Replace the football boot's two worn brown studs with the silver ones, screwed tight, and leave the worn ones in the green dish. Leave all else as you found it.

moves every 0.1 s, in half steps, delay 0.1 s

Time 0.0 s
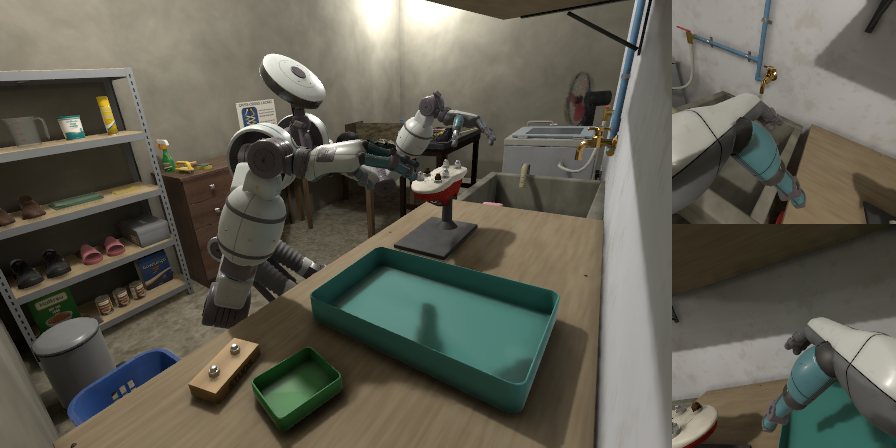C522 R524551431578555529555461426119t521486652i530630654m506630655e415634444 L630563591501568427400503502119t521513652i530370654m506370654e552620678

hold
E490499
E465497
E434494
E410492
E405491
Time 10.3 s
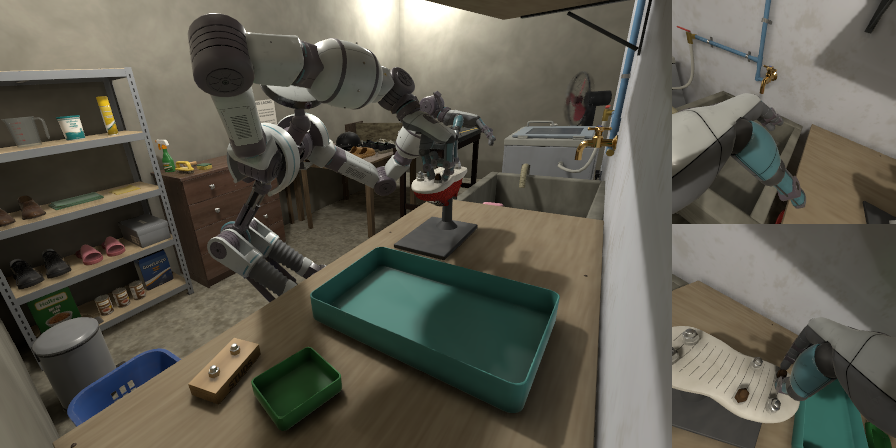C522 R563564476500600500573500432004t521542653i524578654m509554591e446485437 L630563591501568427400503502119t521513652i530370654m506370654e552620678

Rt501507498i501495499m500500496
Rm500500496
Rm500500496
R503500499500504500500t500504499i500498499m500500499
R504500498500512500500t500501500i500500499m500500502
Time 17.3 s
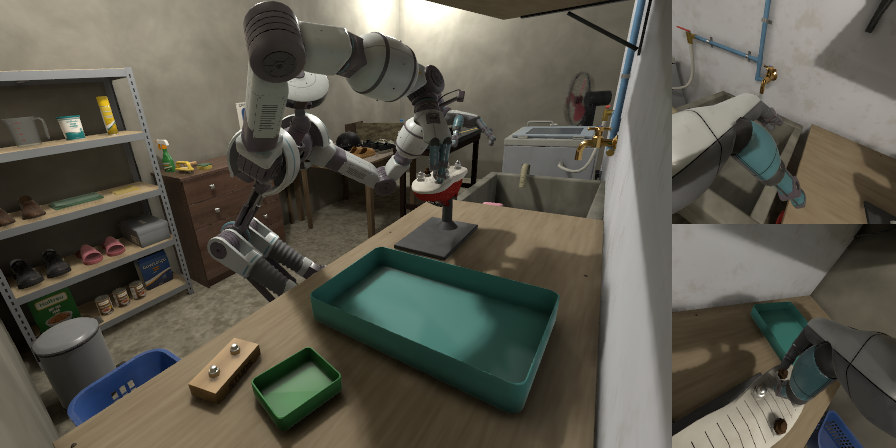C522 R564564476502600501477502403011t521536653i523580655m508555592e473479449 L630563590501568427400503502119t521513652i530370654m506370654e552620678

R500500500498522503500i500499500
R498500499499506502500t500503500
Rt500503500
Ri500501500
Rt500499500i500498500
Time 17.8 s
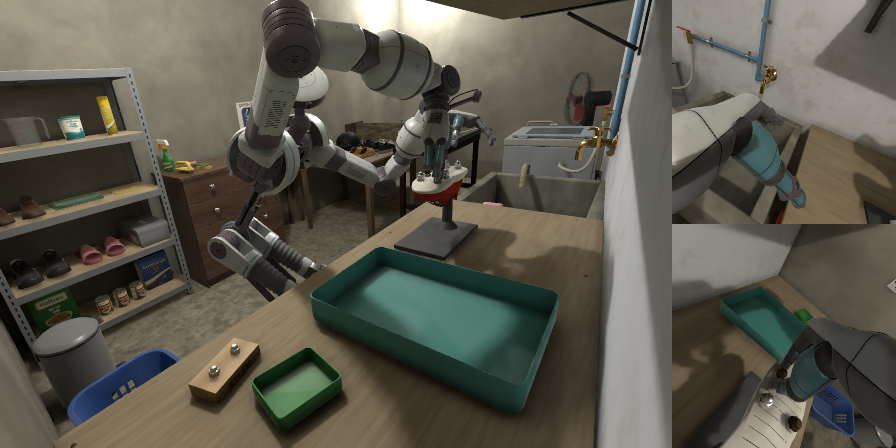C522 R564564476500600500454500411005t522541653i523578655m508555593e479478453 L630563591501568427400503502119t521513652i530370654m506370654e552620678

R500500500500496500500t500502500i501494499m500500498
R501500498500474500500t500505499i501491498m500499496
R501500498500448500500t500506498i501491497
R498498499500418500500t501507498i502491497m500500496e439522453
R498498499500398500500i501491498m500500496
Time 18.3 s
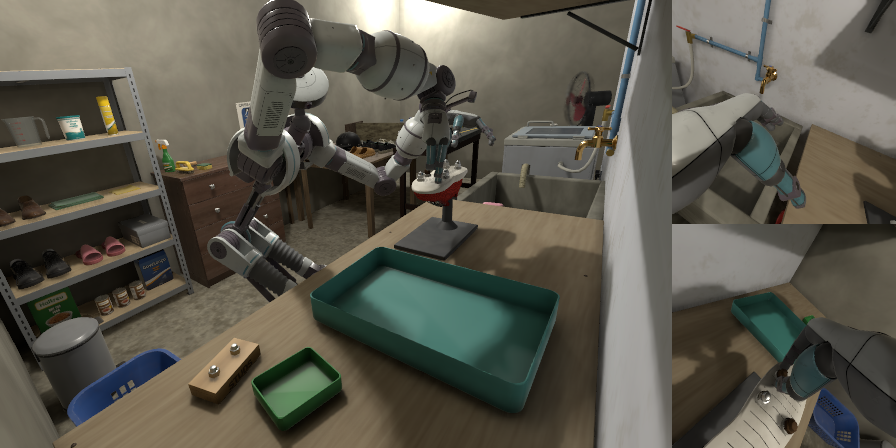C522 R564564476500600500471500404002t521543653i524576655m508554590e475478451 L630563591501568426400503502119t521513652i530370654m506370654e552620678

R501498498501388498500m500500496
R501498498501386498500m500500496
R500498500499388497500m500500496
R500498500501394498500m500500496e407600422
R502498501501400498500
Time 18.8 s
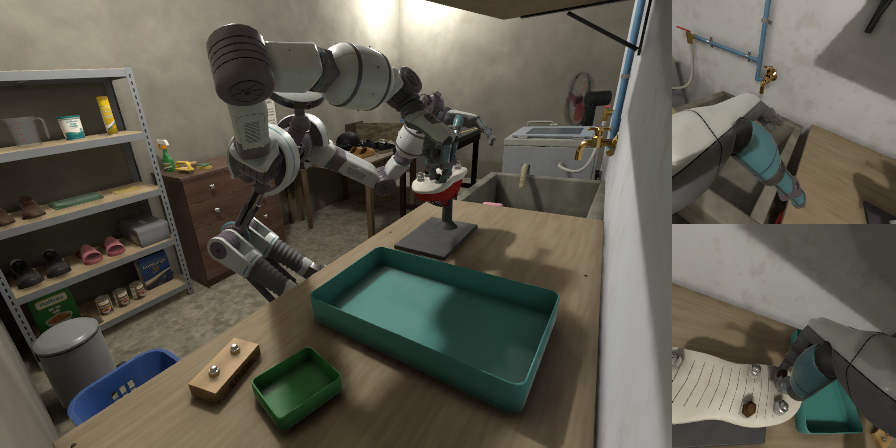C522 R564564475499600499562500421002t521543653i524576655m508554584e453492433 L630563590501568426400503502119t521513652i530370654m506370654e552621678

R503498499501404498500m500501497
R502498501501410498500
R502498501503416499500
R502498501503420499500
R502498501503420499500e494548483
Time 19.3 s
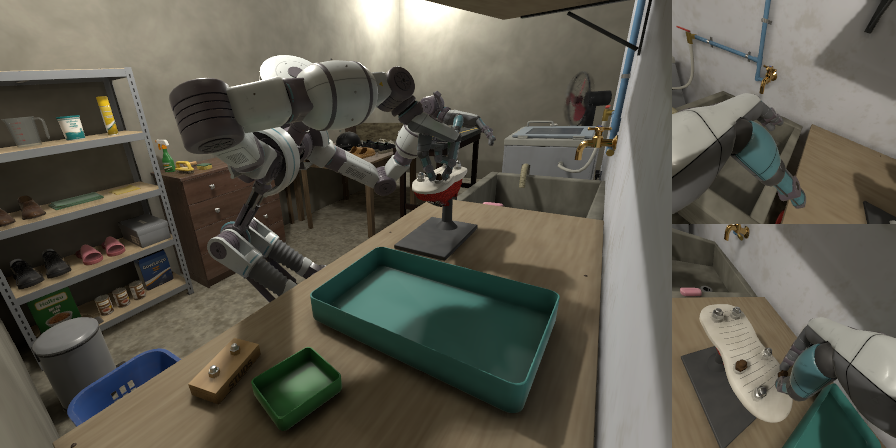C522 R564564475499600499600501493002t521542653i524575655m509555580e438513421 L630563590501568427400503502119t521513652i530370654m506370654e552620678

R502500501500420500500
R502500501500420500500
R501500503500420500500
R501500503501418503500t502508498i501494498m500501499
R502500504501418503500t502507498i501496498
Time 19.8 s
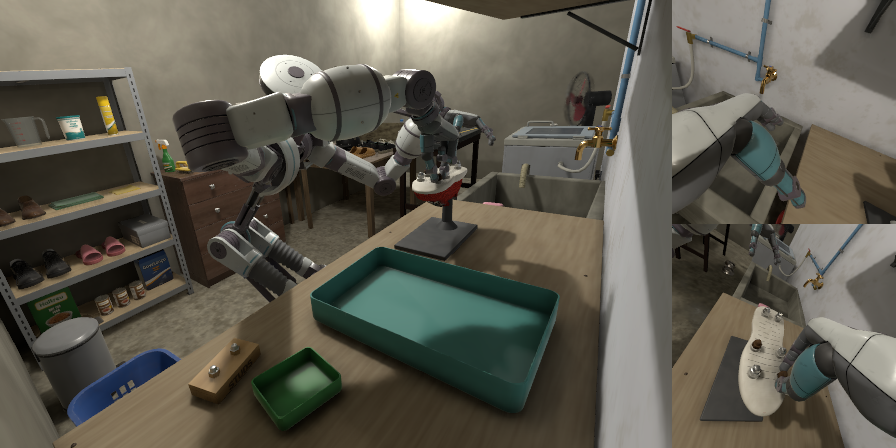C522 R564564475501600499576500566003t521541653i524574655m509555580e442520419 L630563591501568427400503502119t521513652i530370654m506370654e552620678

R502500504501438503500t500503499i500498499m501500500
R500500504501468503500t499500500i500501500m500499501
R498500503499508502500
R499500502499540502500t499500500i500502501e473506496
R497500501499564502500i500502500
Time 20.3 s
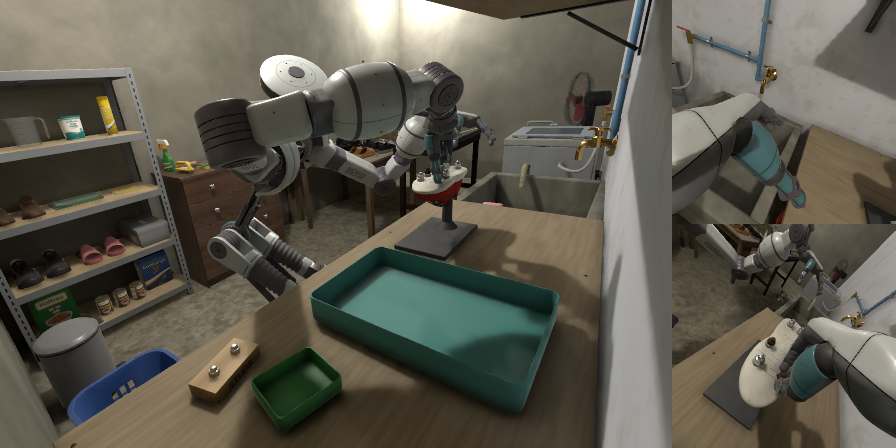C522 R565563476501600500551499586006t521539654i524574654m509555580e448520419 L630563591501568427400503502119t521513652i530370654m506370654e552620678

R498502499500576500500t500499499i499503500
R497500501500582500500t501497499i499504500
R497500501500582500500
R499500502500580500500e481480505
R499500502500580500500t501500500m500501504
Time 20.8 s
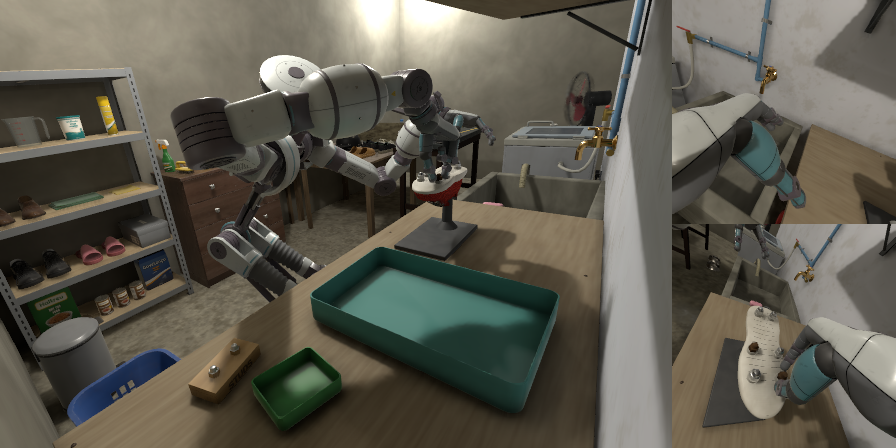C522 R564563475500600500592500538010t521536653i523579655m509555580e438518419 L630563591501568426400503502119t521513652i530370654m506370654e552621678

R498502499498582499500m500499505
R498502499498584499500t500500501m500497507
R499500502498586499500m500499508
R499500502497592501500e552416542
R500500500497596501500m500502505
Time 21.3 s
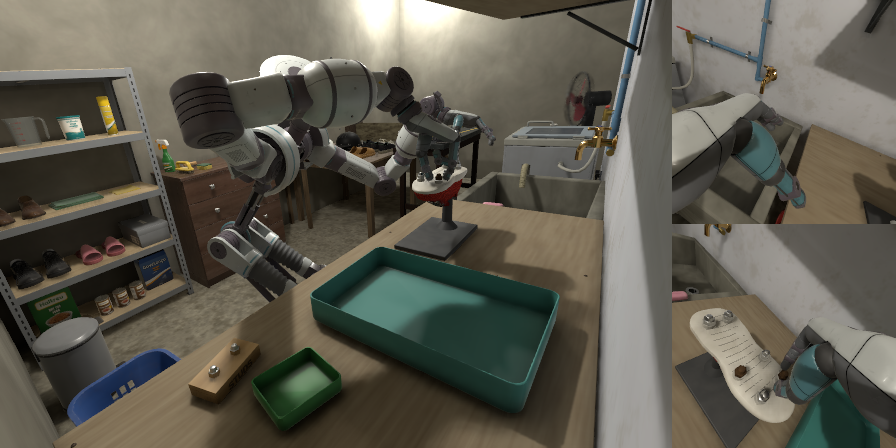C522 R564563476500600502592501460010t521536653i523580655m509553589e442503426 L630563591501568427400503502119t521513652i530370654m506370654e552620678

R500502500499604502500m500501503
R500502500497612501500
R499500502496618502500e611412588
R502500501496618502500
R502502501498618503500
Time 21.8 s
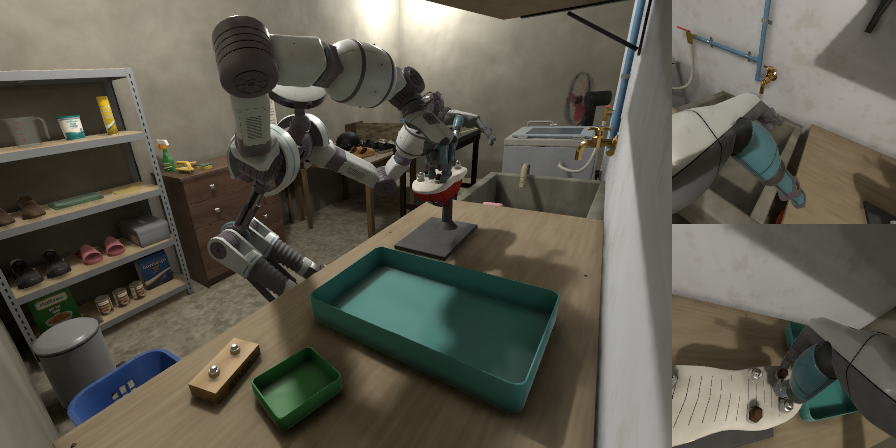C522 R563564476501600502530502405011t521536653i523580655m509554593e460485440 L630563591501568427400503502119t521513652i530370654m506370654e552620678

R500502500498610503500t500503500
R497500501496578502500t500506500
R498498499496540502500
Rt500505500
R498498499499504502500t500502499i500496499m500500499
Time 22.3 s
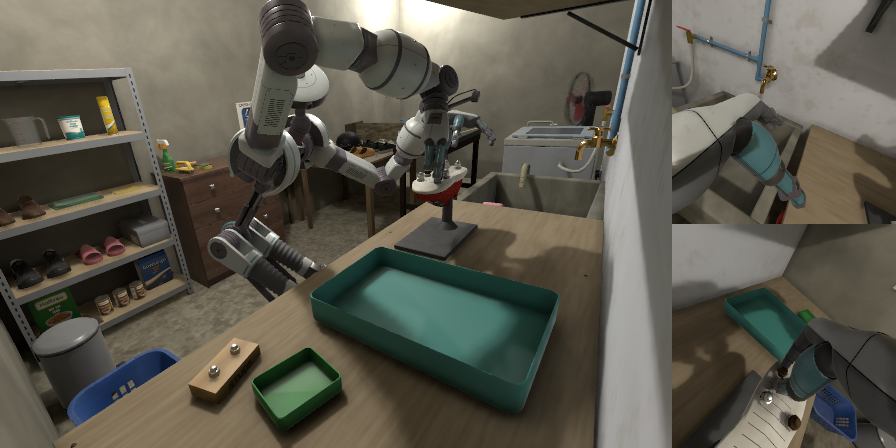C522 R564564476501600500455501410007t521540654i523580655m509555593e478477454 L630563591501568427400503502119t521513652i530370654m506370654e552620678

Rt500506498i501491498m500500496
Rt500507498i501491498
R500500500500496500500m500500496
R500500500500476500500t501506498m500500496e487508483
R499500497500452500500m500500496
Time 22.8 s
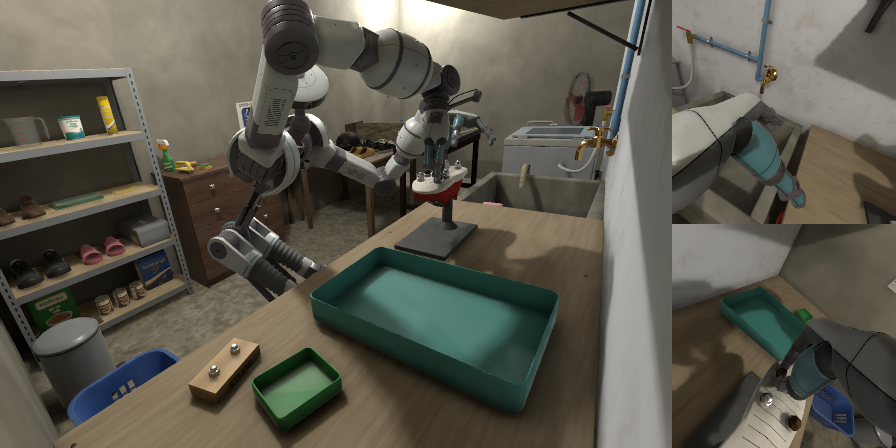C522 R564563476500600500456500410002t521544653i524577654m509555588e477477454 L630563591501568427400503502119t521513652i530370654m506370654e552620678

R500500496500422500500i501492498m500500496
R499498497500398500500i501493498m500500496
R501498498499388497500e403554420
R501498498499386497500m500500496
R501500498501388498500
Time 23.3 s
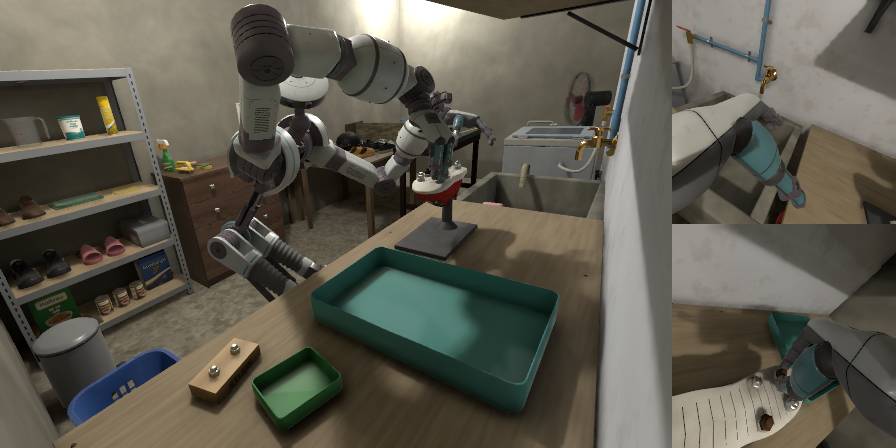C522 R563564475499600500524500403002t521544652i524577654m509555582e463483442 L630563591501568426400503502119t521513652i530370654m506370654e552620678

R502498501501394498500
R502498501501400498500m500501498
R502498501501406498500e434594447
R502498501501412498500
R500498500501418498500
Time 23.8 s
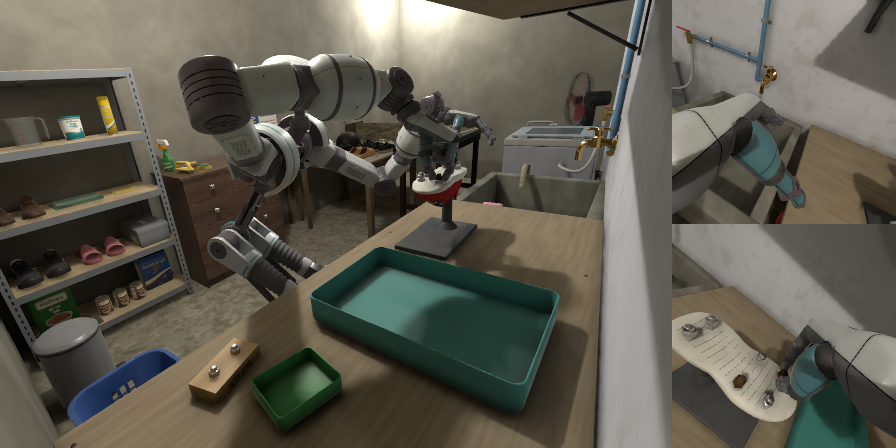C522 R564564475499600499592500461002t521544652i524576654m509556579e441505425 L630563590501568426400503502119t521513652i530370654m506370654e552621678

R502498501501420498500
R502500501502420501500
R502500501502420501500e508540486
R502500501500422500500
R501500503500420500500
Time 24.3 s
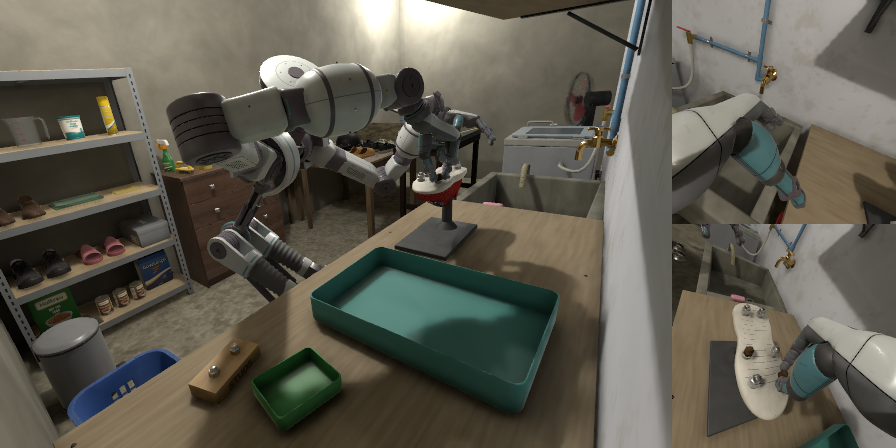C522 R564563475500600500595500532003t520543652i524575654m509556578e437518419 L630563591501568427400503502119t521513652i530370654m506370654e552620678

R501500503499416502500t503507498i501495499
R502502504501416503500
R502502504501434503500t501503499i500498499
R500500504501462503500t499500500i500501500
R498500503499500502500
